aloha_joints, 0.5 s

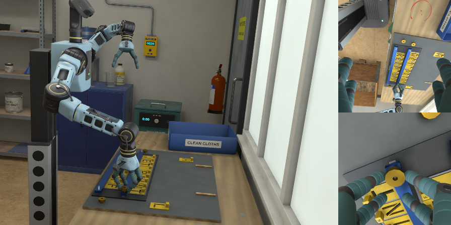R joints -21 66 8 81 74 -72 -161, 338 -556 52, 2 8 -100, -85 52 2, 24, tips 18 -20 130, 19 20 130, -19 18 130, -19 -19 130. L joints 149 66 -114 132 -44 80 64, 301 139 445, -1 -34 -94, 100 0 -1, 112, tips 19 66 131, 19 -66 131, -19 -66 131, -19 66 131. Torso joints 846. Base. Camera 330 -1801 652, 12 97 -23, 99 -10 7
[2.601, 1.146, -1.993, 2.312, -0.764, 1.390, 1.113, 1.00, 0.019, 0.066, 0.131, 0.019, -0.066, 0.131, -0.019, -0.066, 0.131, -0.019, 0.066, 0.131, -0.372, 1.152, 0.136, 1.419, 1.292, -1.262, -2.816, 0.21, 0.018, -0.020, 0.130, 0.019, 0.020, 0.130, -0.019, 0.018, 0.130, -0.019, -0.019, 0.130, 0.846, 0.000, 0.000, 0.000]

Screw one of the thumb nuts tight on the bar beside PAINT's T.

[2.602, 1.147, -1.993, 2.313, -0.764, 1.391, 1.113, 1.00, 0.019, 0.066, 0.131, 0.019, -0.066, 0.131, -0.019, -0.066, 0.131, -0.019, 0.066, 0.131, -0.363, 1.095, 0.194, 1.416, 1.217, -1.266, -2.185, 0.05, 0.018, -0.003, 0.125, 0.019, -0.001, 0.122, -0.019, -0.004, 0.122, -0.019, 0.003, 0.122, 0.846, 0.000, 0.000, 0.000]
